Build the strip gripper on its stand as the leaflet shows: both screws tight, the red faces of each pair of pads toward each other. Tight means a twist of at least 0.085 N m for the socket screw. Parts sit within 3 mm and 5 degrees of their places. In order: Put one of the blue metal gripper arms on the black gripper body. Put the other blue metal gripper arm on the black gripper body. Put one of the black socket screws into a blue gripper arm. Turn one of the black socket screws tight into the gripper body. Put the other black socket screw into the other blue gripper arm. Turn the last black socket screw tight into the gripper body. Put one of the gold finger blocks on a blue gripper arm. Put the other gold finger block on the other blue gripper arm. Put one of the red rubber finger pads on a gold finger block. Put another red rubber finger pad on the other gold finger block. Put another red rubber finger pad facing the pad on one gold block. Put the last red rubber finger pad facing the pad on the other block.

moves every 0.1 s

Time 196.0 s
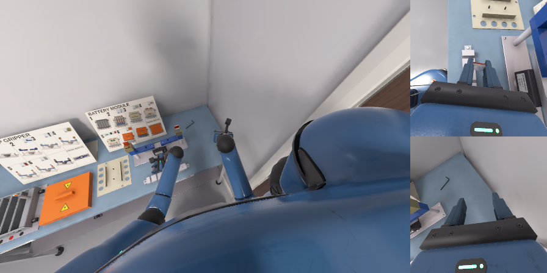C556 R525663368503567574600500496060e550652255 L422701326429570489484500599025e452648254

L500489512500512500500
L500492510500509500500
L500495506500506500500
L500497503500503500500
hold
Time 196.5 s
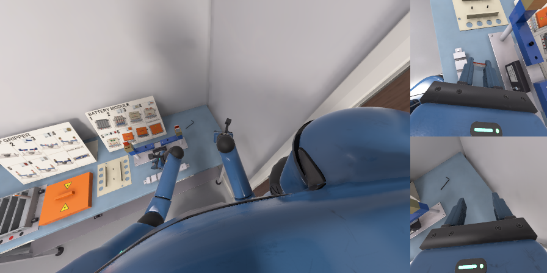C556 R525663368503567574600500496060e550652255 L422697330428570499499500600025e452649252

hold
hold
B500503500
B500513500
B501526500
B501538500
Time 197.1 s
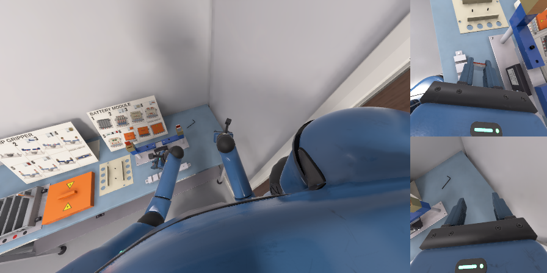C556 R524664368503567574600501496060e546652253 L421697330428569499499501600025e447649251

B501546501
B501550501
B502549500
B501544500
B501534500
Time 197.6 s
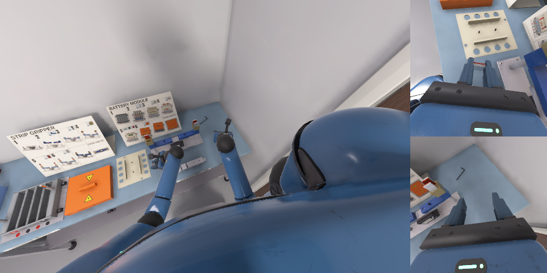C556 R525663368504567574600500496060e553652256 L423697331429570499499500600025e454649253

B500522500
B500509500
hold
hold
hold
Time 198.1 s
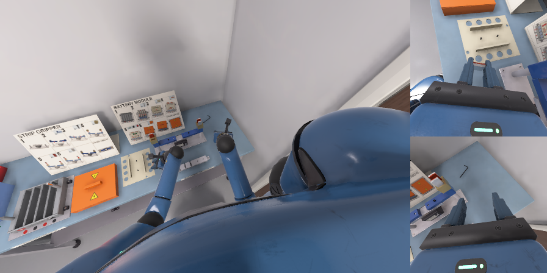C556 R524663368503567574600500495060e550652255 L422697330428570499499500600025e451649252

hold
hold
L499492507500509500500
L500484517500518500500
L502476526501526500500
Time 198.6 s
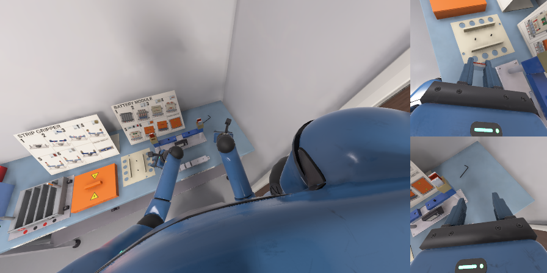C556 R525663368503567574600500496060e551652255 L423694334429570509512500599025e452649250

L503472531501531500500
L503470533501534501500
L503470532500535500500
L503471531500534500500
L504472530501532500500
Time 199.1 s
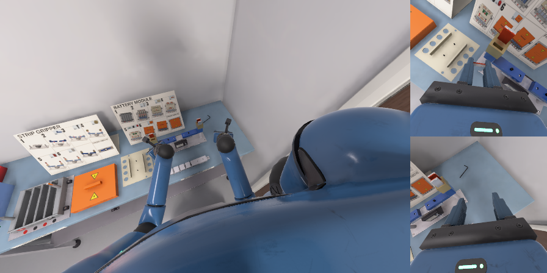C556 R525663368503567574600500496060e550652255 L424679350445570545563500577025e448651244

L504475526501529500500
L504478521501524500500
L504484516501518500500
L502489511500513500500
L501494505500507500500
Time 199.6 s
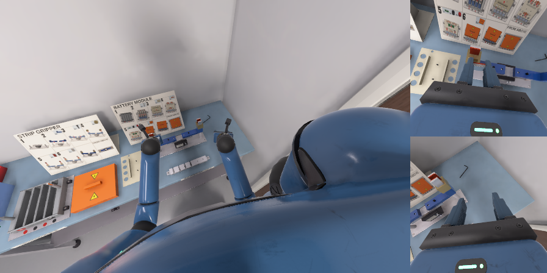C556 R525663368503567574600500496060e550652255 L426668362472569566592500540025e446650247

hold
hold
L500499500
hold
hold
hold
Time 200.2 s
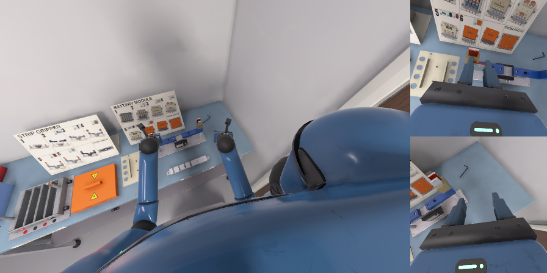C556 R525663368503567574600500496060e550652255 L426667362473569567592499538025e446650247

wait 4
L501500500
hold
L501500500
hold
hold
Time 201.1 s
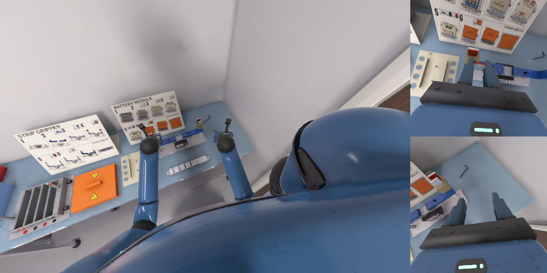C556 R525663368503567574600500496060e550652255 L426667362473569567592499538025e446650247

L496500502
L492501504
L491502505
L492502505
L491502505
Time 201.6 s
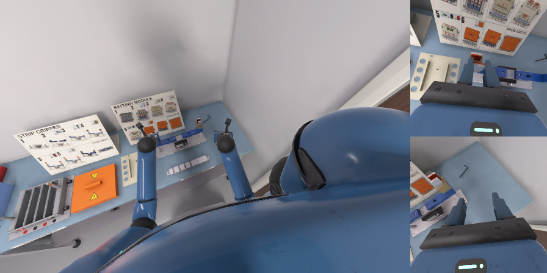C556 R525663368503567574600500496060e551652255 L423668364473570567592499538025e445650249

L492502504
L495501502
hold
L500500500
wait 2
L500501500
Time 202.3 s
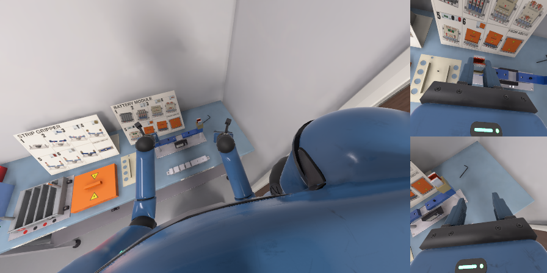C556 R525663368503567574600500496060e550652255 L420669366473569567592499538025e444649250

L500504500
L500505499
L500505499
L500506500
L500505500
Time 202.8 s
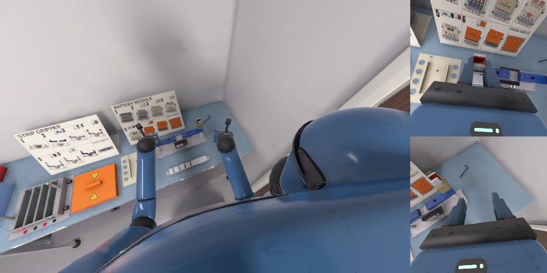C556 R525663368503567574600500496060e550652255 L420672366473569567592499538025e444650249

L500505500
L500504500
hold
hold
L500502500499500500515
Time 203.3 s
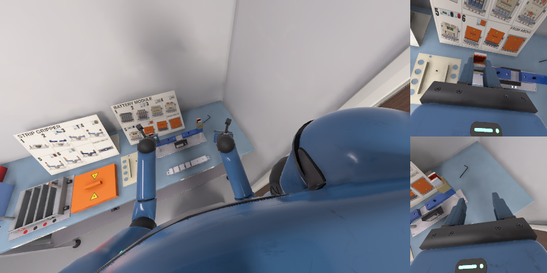C556 R525663368503567574600500496060e550652255 L420673366473569567592500538025e444650249

hold
hold
L500501500
hold
hold
hold
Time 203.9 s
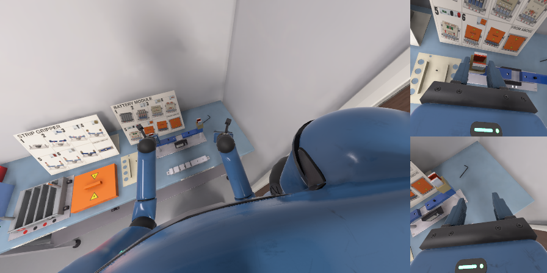C556 R525663368503567574600500496060e550652255 L421673366473570566592500538040e444650249

hold
L504492491
L508483481500500500507
L511474474
L513469470500500500513
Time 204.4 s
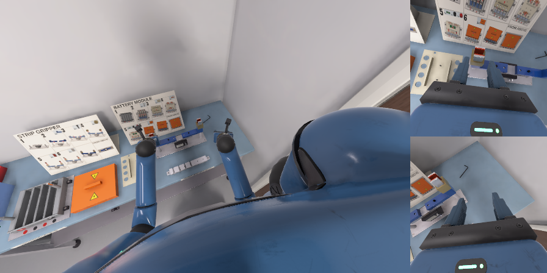C556 R525663368503567574600500496060e551652255 L423667359473570566592500538042e445651244

L513469470
L511471473500500500505
L509475478
L507480482
L506485486
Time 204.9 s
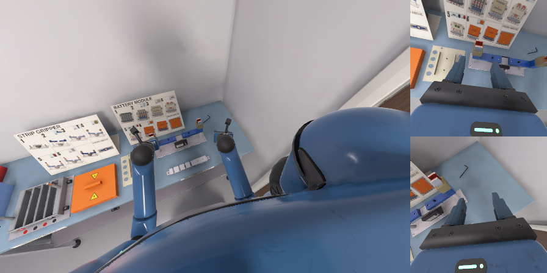C556 R525663368503567574600500496060e550652255 L429652345473569567592500538058e447652237

L505489490
L502494495
L500498498500499500503
hold
L500500500500500500500
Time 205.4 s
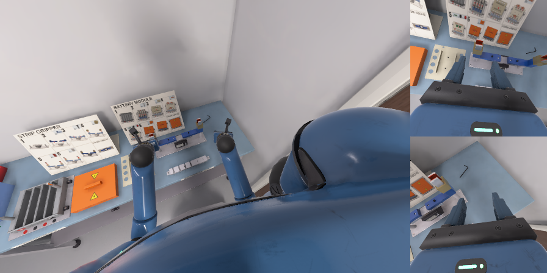C556 R525663368503567574600500496060e550652255 L430649342472569566592500539058e447652237

hold
hold
hold
hold
hold
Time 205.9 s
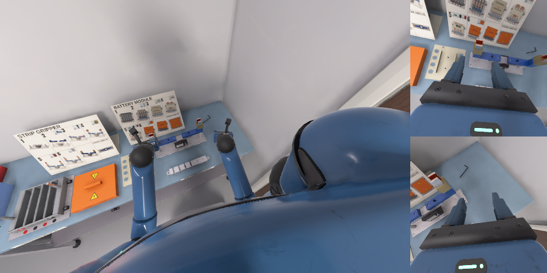C556 R525663368503567574600500496060e550652255 L430649342472569566592500539061e447652237

hold
hold
hold
hold
hold
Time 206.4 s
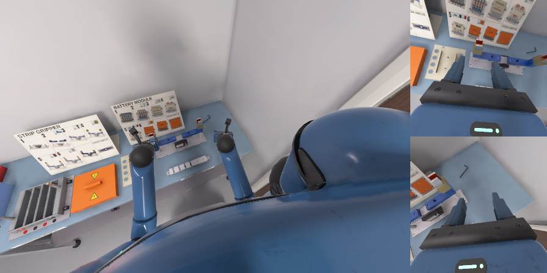C556 R525663368503567574600500496060e550652255 L430649342472569566592500539061e447652237

done
